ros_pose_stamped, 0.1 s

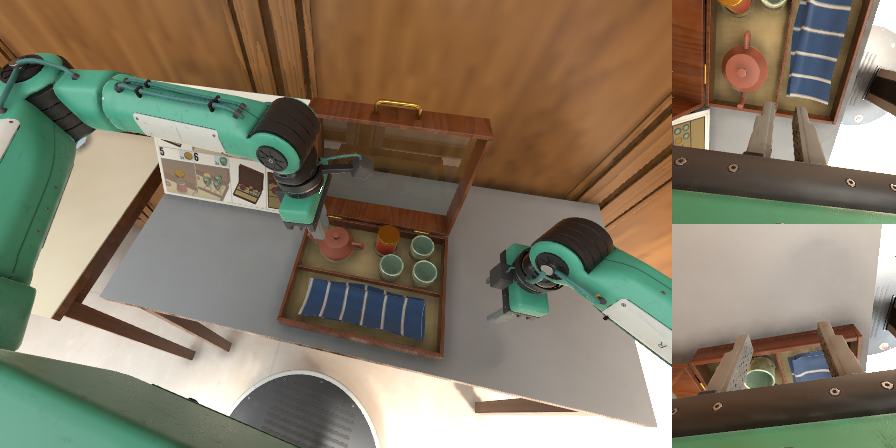R 463 -321 924, -1 7 -100, -99 -11 0, 65. L 453 21 1031, 1 -15 -99, -99 -10 1, 18. Base. Camera 193 -109 1507, 49 19 -85, 32 -95 -2
right_pose: {position: {x: 0.4627, y: -0.3211, z: 0.9235}, orientation: {x: -0.743, y: 0.669, z: 0.026, w: 0.021}}
right_gripper: {position: 0.0649}
left_pose: {position: {x: 0.4527, y: 0.0215, z: 1.0306}, orientation: {x: 0.740, y: -0.668, z: 0.053, w: 0.053}}
left_gripper: {position: 0.0181}
base: {forward: 0.0000, left: 0.0000, turn_left: 0.000}

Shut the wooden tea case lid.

right_pose: {position: {x: 0.4694, y: -0.3703, z: 0.9300}, orientation: {x: -0.743, y: 0.669, z: 0.012, w: 0.007}}
right_gripper: {position: 0.0699}
left_pose: {position: {x: 0.4684, y: 0.0144, z: 1.0848}, orientation: {x: 0.741, y: -0.668, z: 0.053, w: 0.053}}
base: {forward: 0.0001, left: 0.0002, turn_left: 0.000}
